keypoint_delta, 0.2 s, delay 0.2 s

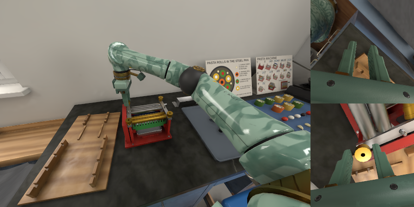R -139 281 429, 0 100 0, 3 0 -100, 34. L -448 289 9, -1 100 -1, -70 0 71, 22. Base. Head -29 34. Camera 1349, 0 57 82, 100 0 0

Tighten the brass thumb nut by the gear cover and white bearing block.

R500500500458501477542501521 L500500500 E500500
